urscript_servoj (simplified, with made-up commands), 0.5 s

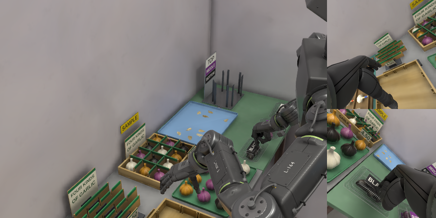R joints -56 52 -14 136 -33 -58 89, 217 -290 53, 9 -3 -100, 94 -34 9, 0, tips 17 37 67, 15 40 105, 5 36 63, -8 34 56, -19 33 50. L joints 56 60 -78 133 30 -78 76, 437 181 198, 0 0 -100, -100 0 0, 81, tips 13 10 103, 18 -89 104, 3 -90 105, -11 -90 102, -24 -88 86. Torso joints 829. Base. Camera 264 1099 1033, 20 -83 -52, -98 -22 -3
right: servoj([-0.9805, 0.9002, -0.2442, 2.3806, -0.5711, -1.0126, 1.5490])
right: rq_move(255)
right: set_thumb([0.017, 0.037, 0.067])
right: set_index([0.015, 0.040, 0.105])
right: set_middle([0.005, 0.036, 0.063])
right: set_ring([-0.008, 0.034, 0.056])
right: set_little([-0.019, 0.033, 0.050])
left: servoj([0.9771, 1.0441, -1.3560, 2.3202, 0.5284, -1.3589, 1.3258])
left: rq_move(0)
left: set_thumb([0.013, 0.010, 0.103])
left: set_index([0.018, -0.089, 0.104])
left: set_middle([0.003, -0.090, 0.105])
left: set_ring([-0.011, -0.090, 0.102])
left: set_little([-0.024, -0.088, 0.086])
set_torso([0.829])
set_base([0.000, 0.000, 0.0000])

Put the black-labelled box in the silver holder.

right: servoj([-1.0242, 0.9355, -0.1988, 2.4504, -0.5370, -1.0513, 1.5381])
right: set_index([0.014, 0.041, 0.105])
right: set_middle([0.005, 0.037, 0.063])
set_base([0.000, 0.000, -0.0001])
